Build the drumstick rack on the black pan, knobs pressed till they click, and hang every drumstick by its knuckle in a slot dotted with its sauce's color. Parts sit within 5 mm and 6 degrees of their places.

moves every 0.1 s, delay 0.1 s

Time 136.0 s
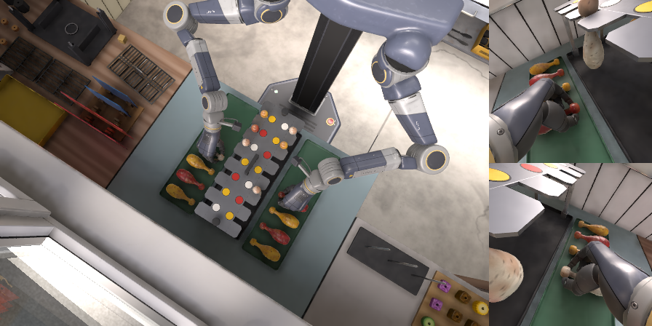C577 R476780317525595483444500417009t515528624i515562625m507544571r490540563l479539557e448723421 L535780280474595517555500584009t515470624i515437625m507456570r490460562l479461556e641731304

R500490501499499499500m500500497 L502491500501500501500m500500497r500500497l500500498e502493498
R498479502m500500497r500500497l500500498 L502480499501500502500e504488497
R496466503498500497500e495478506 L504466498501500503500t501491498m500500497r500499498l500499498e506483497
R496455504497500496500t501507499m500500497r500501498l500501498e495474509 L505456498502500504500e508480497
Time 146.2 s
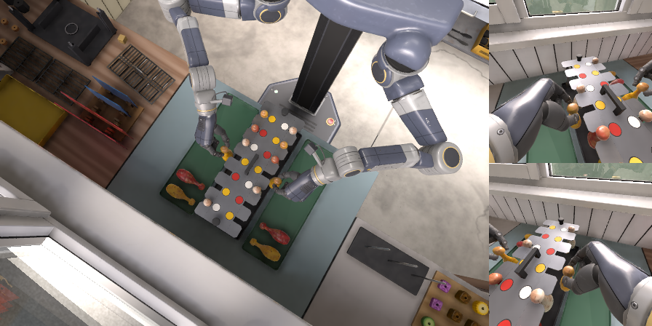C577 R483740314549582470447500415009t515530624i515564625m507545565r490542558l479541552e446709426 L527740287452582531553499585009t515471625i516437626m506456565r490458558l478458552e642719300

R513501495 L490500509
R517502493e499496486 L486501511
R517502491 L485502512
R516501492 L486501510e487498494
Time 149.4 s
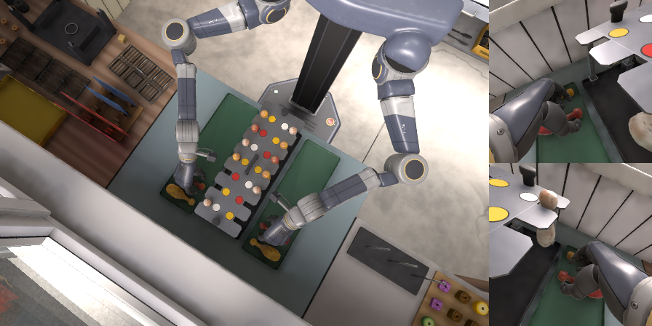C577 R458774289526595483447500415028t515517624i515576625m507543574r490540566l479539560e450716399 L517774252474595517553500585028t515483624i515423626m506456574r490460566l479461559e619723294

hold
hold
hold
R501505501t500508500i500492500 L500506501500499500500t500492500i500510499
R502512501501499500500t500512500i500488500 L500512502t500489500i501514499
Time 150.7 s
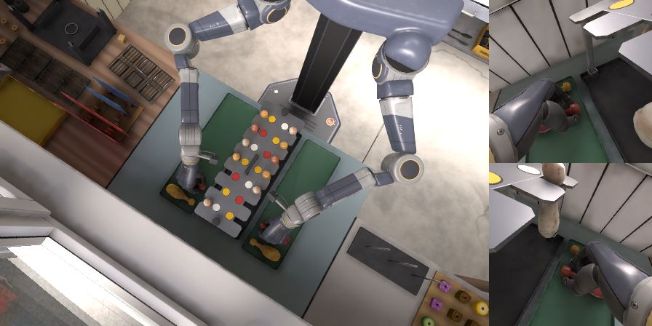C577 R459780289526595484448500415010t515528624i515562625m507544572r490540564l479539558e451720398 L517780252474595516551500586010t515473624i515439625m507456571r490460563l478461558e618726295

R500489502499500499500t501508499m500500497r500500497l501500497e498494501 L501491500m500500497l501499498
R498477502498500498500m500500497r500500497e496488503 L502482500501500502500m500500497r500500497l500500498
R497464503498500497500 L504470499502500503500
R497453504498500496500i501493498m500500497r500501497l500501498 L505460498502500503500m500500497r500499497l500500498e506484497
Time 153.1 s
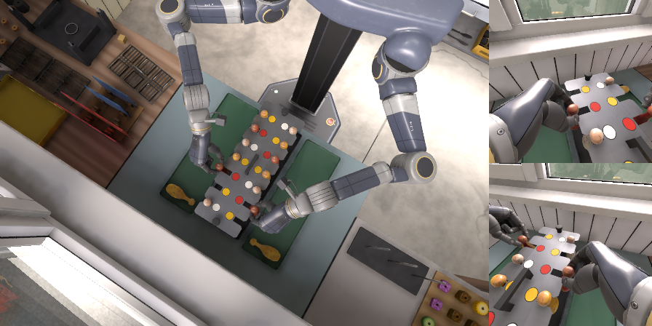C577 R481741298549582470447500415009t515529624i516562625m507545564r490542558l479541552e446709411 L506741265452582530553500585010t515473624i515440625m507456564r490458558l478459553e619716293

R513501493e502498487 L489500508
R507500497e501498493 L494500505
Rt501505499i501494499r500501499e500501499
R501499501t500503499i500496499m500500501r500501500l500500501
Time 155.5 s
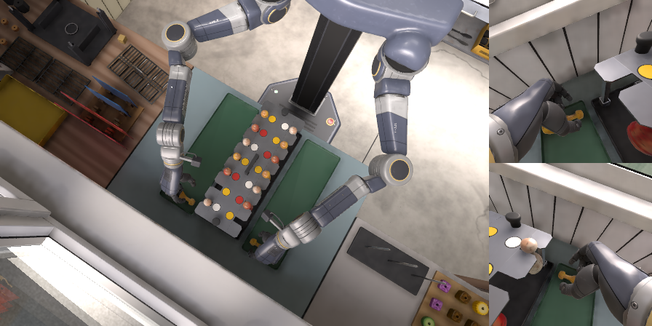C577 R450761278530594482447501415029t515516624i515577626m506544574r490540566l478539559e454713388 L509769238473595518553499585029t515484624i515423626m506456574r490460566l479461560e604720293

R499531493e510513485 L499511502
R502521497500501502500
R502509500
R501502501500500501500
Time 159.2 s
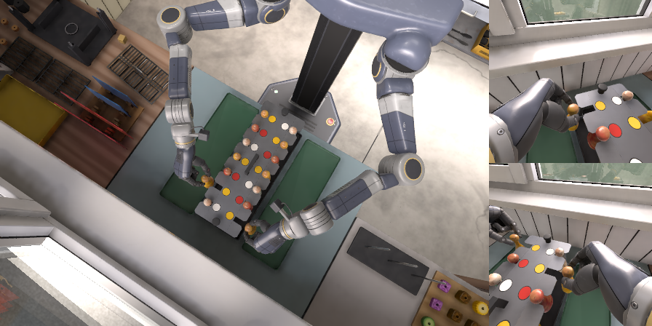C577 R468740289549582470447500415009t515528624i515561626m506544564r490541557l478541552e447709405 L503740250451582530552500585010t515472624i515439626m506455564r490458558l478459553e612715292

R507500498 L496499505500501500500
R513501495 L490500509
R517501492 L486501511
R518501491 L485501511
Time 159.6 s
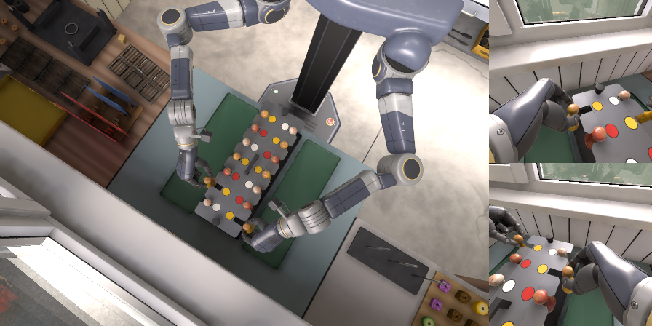C577 R472741287549582470447500415009t515528624i515561626m506544564r490541557l478541552e448709403 L499741253452582531553500585010t515472624i515439626m506455564r490458558l478459553e609715292

R516501492e503495488 L486501510
R513501494e503497489 L489500508
R508500497e502500494 L495499505
hold
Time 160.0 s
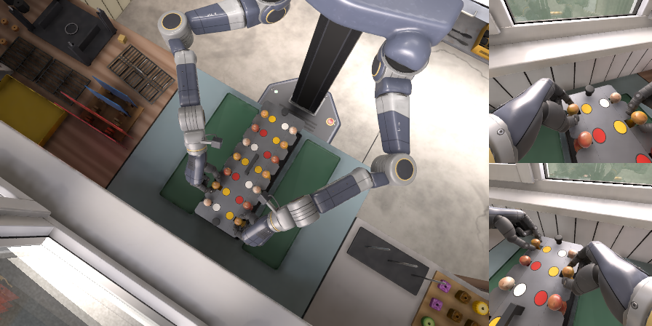C577 R477742284549582470447500415009t515528624i515561626m506544564r490541557l478541552e449708399 L494741256452582531553500585010t515472624i515439626m506455564r490458558l478459553e606714292

hold
hold
hold
R500500501t502506499i501494499r500501500 L501500501t501494499i501506498
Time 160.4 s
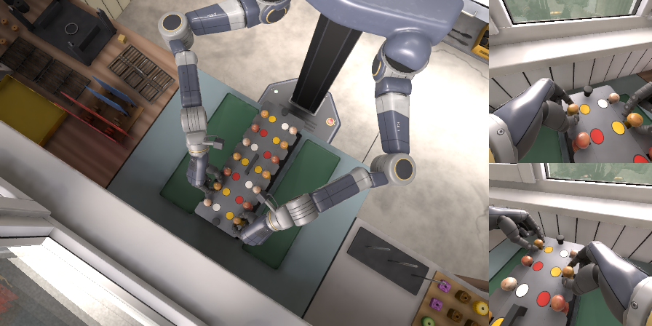C577 R478742284549582470447500415009t515528624i515561626m506544564r490541557l478541552e449708399 L494741256452582531553500585010t515472624i515439626m506455564r490458558l478459553e606714292

Rt500502500i500498500 Lt500498500i500502500
Rt500499500i500501500r500499500 Lt500501500i500499500
R501498501t500498500i500502500r500499500 L501498501t500502500i500498500
R499490502t500497499i500503499 L502490500t500503500i500497500
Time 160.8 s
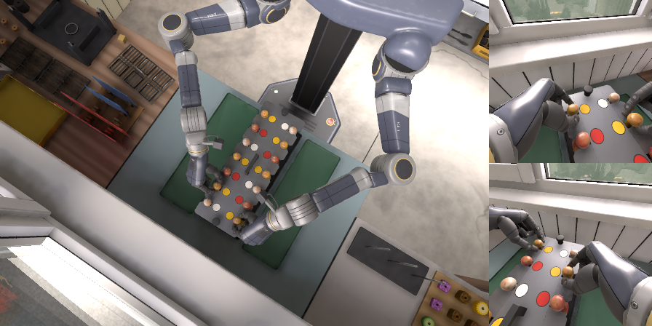C577 R477742284549582470447500415012t515527625i515563626m506544564r491541557l478541552e449708399 L495742256452582531553500585013t515474625i515437626m506455564r490458558l478459553e606715292

R496482505t500496500i500504500 L507482498t500504500i499496500
R488482516501500502500t500489500i500514500m500499504r500500502l500499503 L521482496499500499500t500511499i499486499m500500502r500500502l500500502e513490498
R480486527502500503500t500485500i500518500m500500504r500499506 L534487494498500497500t501515500i500482499m500503505l500500503e524491499
R475492535502500504500t500490500i500514499m500500506 L544493493497500496500t500510500i500486499m500501504r500501506l500500503e530498501
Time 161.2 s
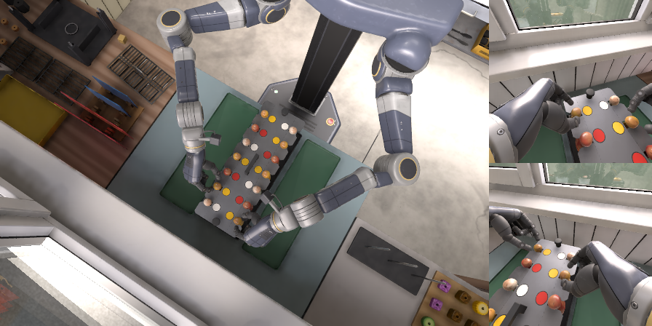C577 R473736288547583470447500415024t515519624i515572626m506543566r491541559l478540553e447705405 L501736254453583530553500585024t515481624i515428626m506455566r490458559l478459554e612711291

R473498540503500505500m500500506l501498503 L548498494497500496500t500504500m500500506l501502503e534500503
R474498542504500505500m500500505r500500502l501498503e496497535 L549499496497500495500m500499505r500501505l501502503
R476496543504500505500r500500502e498495536 L549496498497500494500r500500502l501501503
R479494542503499505500l500500502 L548494499497500494500m500500502r500500502
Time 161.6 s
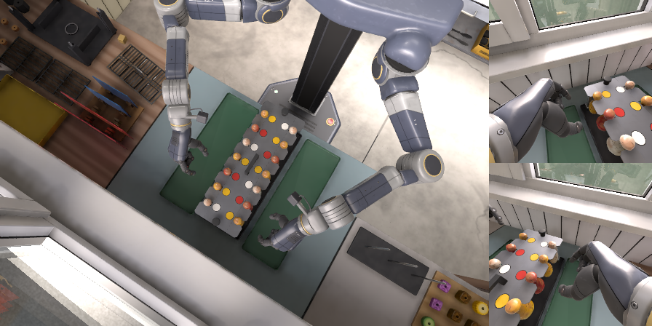C577 R461734306541588474446500416036t515512624i515582625m506544573r491540564l479538557e445703422 L522734251459587525553500585036t515488624i515418625m506456573r490460565l479461558e629709294

R482493539503499505500m500500501r499500502 L544494500498500495500
R486495530503500504500e502494523 L533494501498500496500e512500503
R491496520l500501501 L522496501498501497500e512497504
R496498510501500501500 L511498500
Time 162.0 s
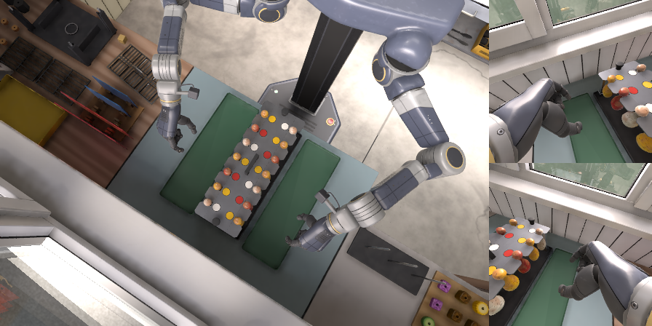C577 R453732321535591478447500415036t515512624i515582625m506544574r490540566l479538559e446702433 L539732251465591522553500585036t515488624i515418625m506456574r490460566l479461559e639709297

hold
hold
hold
hold
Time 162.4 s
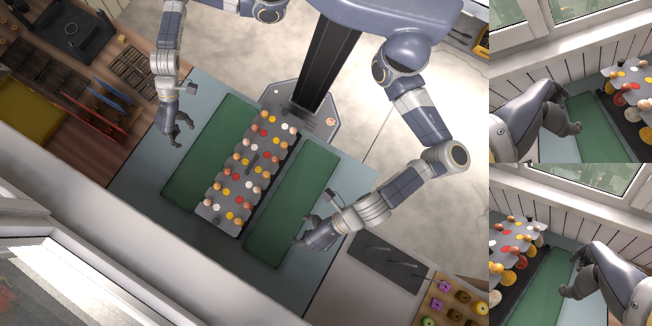C577 R453732323534591478447500415036t515512624i515582625m506544574r490540566l479539559e446701434 L541732250465591522553500585036t515488624i515418625m506456574r490460566l479461559e639708297

hold
L501499501
hold
hold
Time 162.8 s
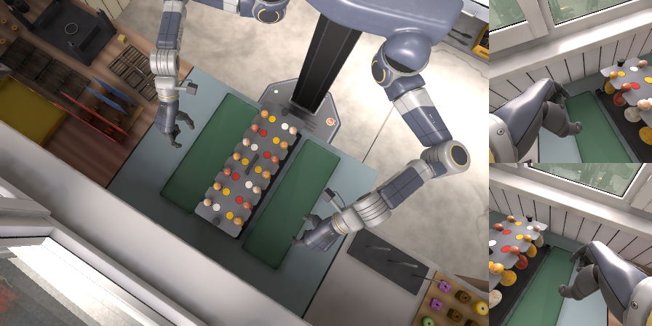C577 R453732323534591478447500415036t515512624i515582625m506544574r490540566l479539559e446701434 L541732250465591522553500585036t515488624i515418625m506456574r490460566l479461559e639708297

hold
hold
hold
hold
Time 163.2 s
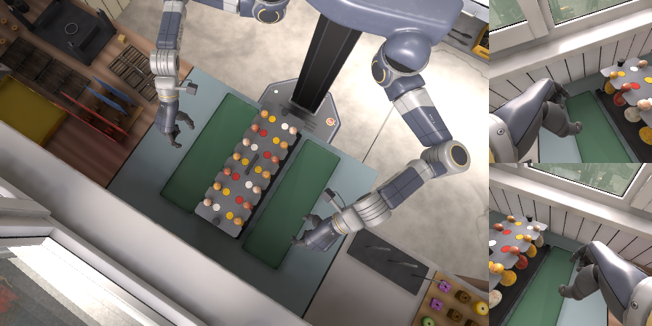C577 R453732323534591478447500415036t515512624i515582625m506544574r490540566l479539559e446701434 L541732250465591522553500585036t515488624i515418625m506456574r490460566l479461559e639708297

done
